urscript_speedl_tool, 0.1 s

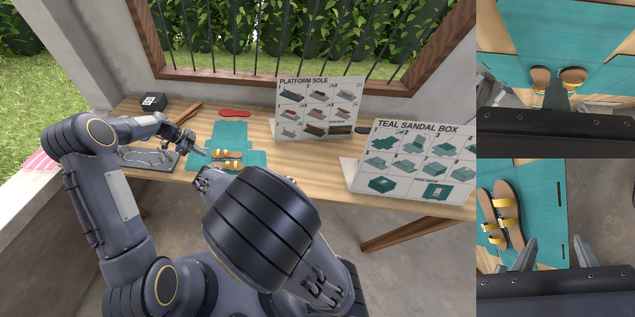R -77 597 353, 2 88 47, -5 47 -88, 56. L -155 580 504, 67 74 -3, 4 0 100, 0. Base. Head 0 51. Camera 634, 0 77 63, 100 0 0

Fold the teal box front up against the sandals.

speedl(in_tool([0.000, -0.002, 0.060, 0.00, 0.00, 0.00]), a=5) # right
rq_move(125) # right
speedl(in_tool([0.029, -0.005, 0.108, 0.00, 0.00, 0.00]), a=5) # left
rq_move(254) # left
set_base([0.000, 0.000, 0.00])
set_head([0.00, 0.00])
